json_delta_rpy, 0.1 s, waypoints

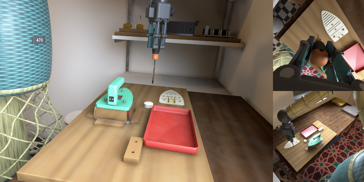R 622 168 228, -1 0 -100, 66 -75 0, 31. Camera 798 -593 280, -29 90 -31, 94 32 5

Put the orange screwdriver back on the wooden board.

{"arm": {"position": {"x": 3.1, "y": 60.9, "z": -8.4}, "rotation": {"roll": 0.2, "pitch": 0.0, "yaw": -20.1}, "grip": 0.19}}
